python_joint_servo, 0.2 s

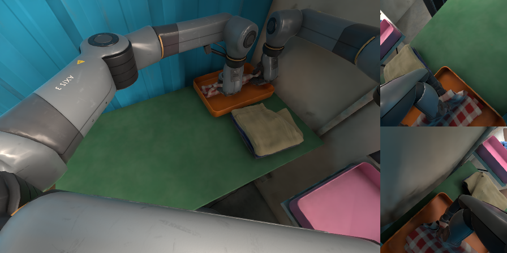R joints 84 45 -91 49 -77 82 -22, 688 -191 72, 40 36 -84, -63 -55 -54, 0, tips 16 30 123, 23 46 123, 6 46 124, -13 47 121. L joints 84 19 -75 52 -89 85 71, 596 -45 76, 51 20 -83, 76 33 55, 0, tips 16 -28 123, 23 -44 123, 6 -45 124, -13 -47 121. Torso joints 597. Base. Head 8 58. Camera 119 10 537, 52 7 -85, 14 -99 0
right.servo_j([1.460, 0.781, -1.585, 0.855, -1.340, 1.423, -0.392])
right.gripper.move(0.000)
right.move_thumb(0.016, 0.030, 0.123)
right.move_index(0.023, 0.046, 0.123)
right.move_middle(0.006, 0.046, 0.124)
right.move_ring(-0.013, 0.047, 0.121)
left.servo_j([1.458, 0.340, -1.316, 0.906, -1.552, 1.477, 1.235])
left.gripper.move(0.000)
left.move_thumb(0.016, -0.028, 0.123)
left.move_index(0.023, -0.044, 0.123)
left.move_middle(0.006, -0.045, 0.124)
left.move_ring(-0.013, -0.047, 0.121)
torso.move(0.597)
base.move(0.000, 0.000, 0.000)
head.move(0.140, 1.012)

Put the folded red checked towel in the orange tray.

right.servo_j([1.458, 0.779, -1.585, 0.853, -1.339, 1.424, -0.393])
right.move_thumb(0.018, 0.043, 0.119)
right.move_index(0.023, 0.039, 0.120)
right.move_middle(0.006, 0.043, 0.123)
left.servo_j([1.456, 0.336, -1.317, 0.901, -1.550, 1.479, 1.233])
left.move_thumb(0.018, -0.043, 0.119)
left.move_index(0.023, -0.039, 0.120)
left.move_middle(0.006, -0.043, 0.122)
